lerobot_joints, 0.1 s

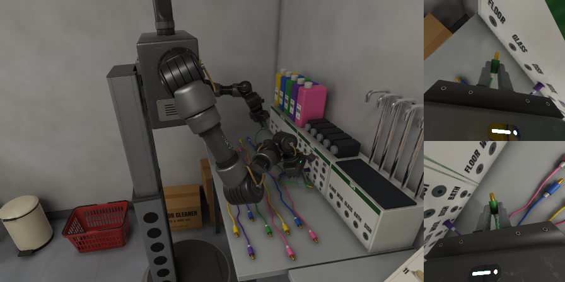R joints 20 18 -52 99 42 -92 52, 517 -204 87, 39 -20 -90, -66 -74 -12, 16. L joints 29 36 -32 86 -60 -59 121, 574 365 86, 42 12 -90, 51 -85 12, 16. Torso joints 928. Base. Camera 16 -959 745, 15 87 -46, 98 -20 -6
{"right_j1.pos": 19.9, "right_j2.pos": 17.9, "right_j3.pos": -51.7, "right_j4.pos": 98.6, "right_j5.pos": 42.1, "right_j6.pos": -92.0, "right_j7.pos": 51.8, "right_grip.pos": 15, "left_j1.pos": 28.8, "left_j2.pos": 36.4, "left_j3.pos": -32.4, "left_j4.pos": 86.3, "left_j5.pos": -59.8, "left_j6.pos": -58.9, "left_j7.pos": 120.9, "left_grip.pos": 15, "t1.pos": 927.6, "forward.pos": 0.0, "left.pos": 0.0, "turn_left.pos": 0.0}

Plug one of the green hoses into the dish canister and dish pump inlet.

{"right_j1.pos": 16.6, "right_j2.pos": 13.1, "right_j3.pos": -43.4, "right_j4.pos": 98.2, "right_j5.pos": 34.4, "right_j6.pos": -87.9, "right_j7.pos": 38.6, "right_grip.pos": 0, "left_j1.pos": 30.8, "left_j2.pos": 37.3, "left_j3.pos": -36.5, "left_j4.pos": 87.0, "left_j5.pos": -59.4, "left_j6.pos": -53.7, "left_j7.pos": 113.0, "left_grip.pos": 0, "t1.pos": 927.7, "forward.pos": 0.0, "left.pos": 0.0, "turn_left.pos": 0.0}
